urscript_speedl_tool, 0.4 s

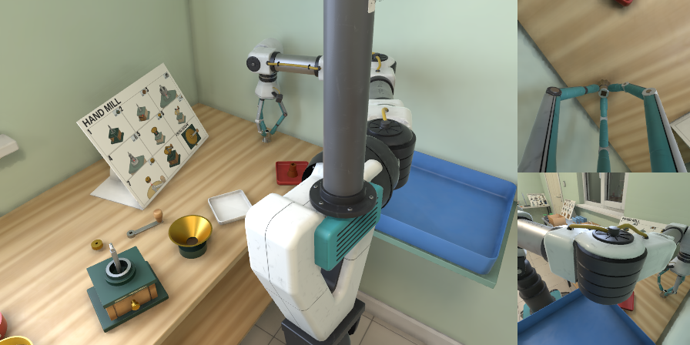R 31 751 1205, 0 100 0, -100 0 7, 21, tips 0 -17 198, 14 8 198, -14 8 198. Base. Camera 788, 0 61 79, 100 0 0

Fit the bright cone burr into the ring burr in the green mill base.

speedl(in_tool([0.001, 0.000, -0.014, 0.00, 0.00, 0.00]), a=5)
rq_move(254)
set_thumb([0.000, 0.019, -0.004])
set_index([-0.026, -0.015, -0.011])
set_middle([0.024, -0.013, -0.009])
set_base([0.000, 0.000, 0.000])
